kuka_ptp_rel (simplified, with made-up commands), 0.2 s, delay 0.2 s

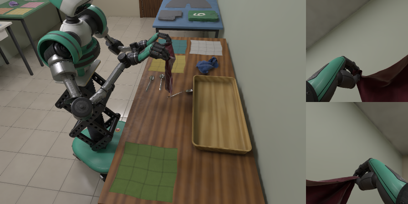R joints 41 43 -51 130 137 67 -104, 542 -122 1176, 95 -6 -32, 32 -2 95, 0, tips 14 46 122, 20 54 125, 3 53 124, -13 50 122, -28 52 109. L joints 17 31 -36 127 120 49 -94, 534 113 1128, 96 -8 -28, -29 -17 -94, 0, tips 15 -48 121, 23 -58 125, 4 -55 123, -13 -52 122, -27 -54 109. Torso joints 294. Base. Camera 626 -1031 1680, -13 74 -66, 99 15 -3

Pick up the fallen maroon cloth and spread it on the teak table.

R: PTP_REL {A1 -1.00, A2 1.38, A3 0.19, A4 -0.22, A5 -0.51, A6 -1.92, A7 2.34}
L: PTP_REL {A1 1.77, A2 1.61, A3 0.19, A4 0.35, A5 3.55, A6 -0.09, A7 -3.69}
